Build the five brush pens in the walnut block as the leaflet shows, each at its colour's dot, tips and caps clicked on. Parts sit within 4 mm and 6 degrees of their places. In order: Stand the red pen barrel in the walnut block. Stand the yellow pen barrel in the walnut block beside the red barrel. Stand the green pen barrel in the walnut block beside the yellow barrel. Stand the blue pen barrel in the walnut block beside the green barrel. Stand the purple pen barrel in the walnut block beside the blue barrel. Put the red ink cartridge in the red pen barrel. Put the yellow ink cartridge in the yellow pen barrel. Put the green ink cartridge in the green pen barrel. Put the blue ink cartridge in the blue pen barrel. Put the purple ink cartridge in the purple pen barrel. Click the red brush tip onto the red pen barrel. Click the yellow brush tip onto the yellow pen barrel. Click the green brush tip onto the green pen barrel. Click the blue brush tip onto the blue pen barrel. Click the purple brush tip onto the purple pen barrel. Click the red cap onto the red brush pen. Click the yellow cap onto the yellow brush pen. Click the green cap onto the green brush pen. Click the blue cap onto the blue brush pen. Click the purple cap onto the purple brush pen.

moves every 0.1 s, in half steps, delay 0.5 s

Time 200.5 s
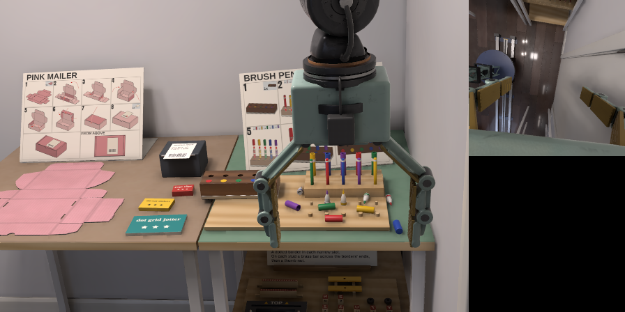C522 R527613440500600500599500487176e462430438

hold
B505500500
B516500500
B532500500
B545500500
B554499500
B555499499
B549500499
B538500500
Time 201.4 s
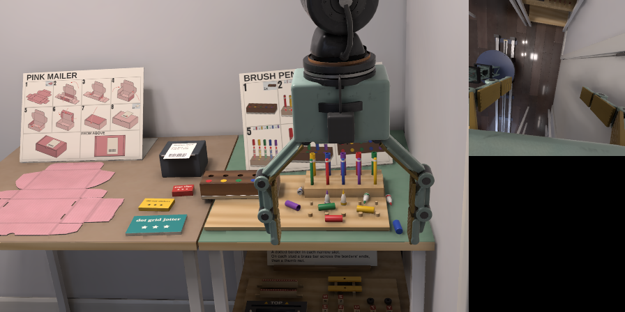C522 R528613444500600501599500487176e462430440

B523500500
hold
hold
hold
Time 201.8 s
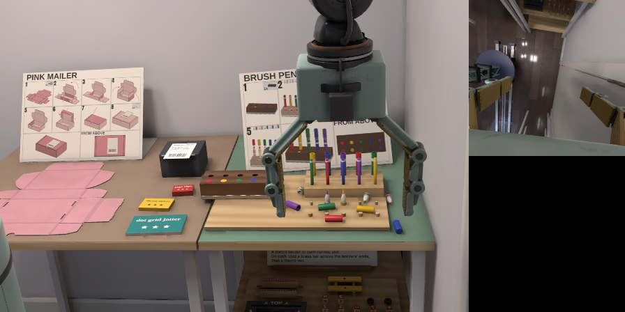C522 R531613468500600500599500487176e466430465

hold
hold
hold
hold
